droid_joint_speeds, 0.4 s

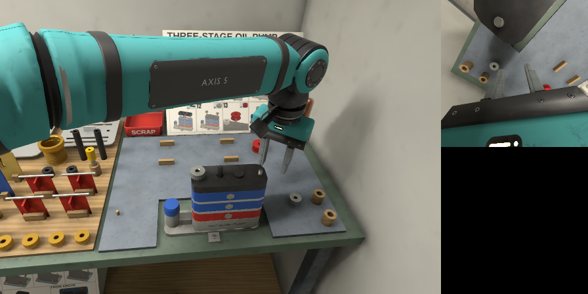R joints 8 10 88 0 81 -25, 759 -100 104, 0 0 -100, -28 96 0, 40. Camera 337 -333 512, 57 53 -63, 71 -70 5

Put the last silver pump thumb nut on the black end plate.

[0.13, 0.14, -0.03, 0.00, -0.10, -0.94, 0.64]
